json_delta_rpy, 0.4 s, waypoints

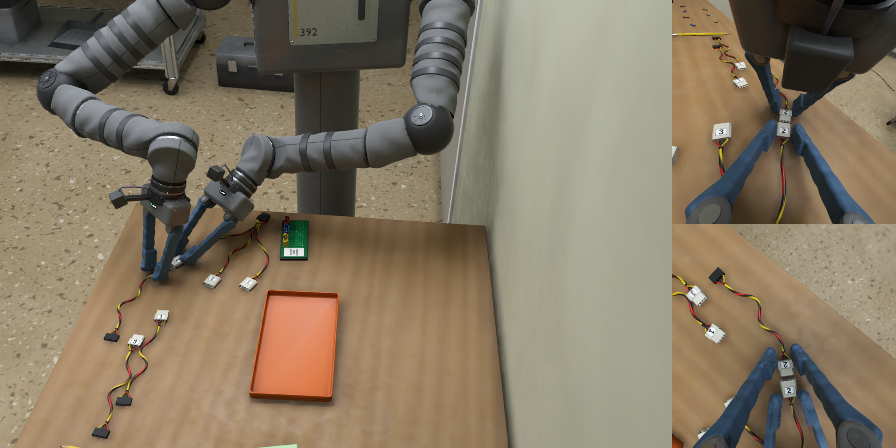R 412 -381 18, 19 -25 -95, -81 -59 0, 21. L 375 -329 19, 50 -69 -53, -81 -59 0, 22. Camera 1490 -184 971, -77 11 -63, 13 99 1

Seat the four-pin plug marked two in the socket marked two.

{"right": {"position": {"x": -2.4, "y": 5.6, "z": -0.1}, "rotation": {"roll": -0.7, "pitch": 0.2, "yaw": 0.5}, "grip": 0.10}, "left": {"position": {"x": 0.0, "y": -0.2, "z": -0.9}, "rotation": {"roll": 0.0, "pitch": 0.1, "yaw": 0.1}, "grip": 0.10}}
